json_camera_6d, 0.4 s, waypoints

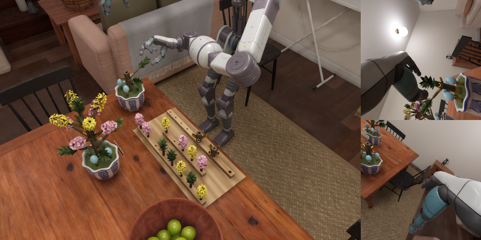R -378 -665 1570, 1 65 76, -75 51 -42, 119, tips 21 -14 152, 30 130 154, 6 130 155. L -170 -329 1374, -59 78 -20, 75 62 24, 34, tips 22 -20 153, 22 -95 155, 9 -54 91. Base. Camera 1866, -1 -65 -76
{"right": {"position": [-0.378, -0.665, 1.570], "rotation": [0.659, 0.566, -0.496, -0.752, 0.506, -0.422], "gripper": 0.119, "thumb": [0.021, -0.014, 0.152], "index": [0.030, 0.130, 0.154], "middle": [0.006, 0.130, 0.155]}, "left": {"position": [-0.170, -0.329, 1.374], "rotation": [-0.313, 0.003, 0.950, 0.745, 0.620, 0.244], "gripper": 0.034, "thumb": [0.022, -0.020, 0.153], "index": [0.022, -0.095, 0.155], "middle": [0.009, -0.054, 0.091]}, "base": [0.000, 0.000, 0.000]}

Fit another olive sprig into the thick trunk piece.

{"right": {"position": [-0.377, -0.665, 1.569], "rotation": [0.659, 0.566, -0.495, -0.752, 0.506, -0.422], "gripper": 0.119, "thumb": [0.021, -0.014, 0.152], "index": [0.030, 0.130, 0.154], "middle": [0.006, 0.130, 0.155]}, "left": {"position": [-0.127, -0.215, 1.262], "rotation": [-0.349, 0.008, 0.937, 0.898, 0.288, 0.332], "gripper": 0.035, "thumb": [0.022, -0.019, 0.153], "index": [0.022, -0.095, 0.154], "middle": [0.009, -0.055, 0.092]}, "base": [0.000, 0.000, 0.000]}
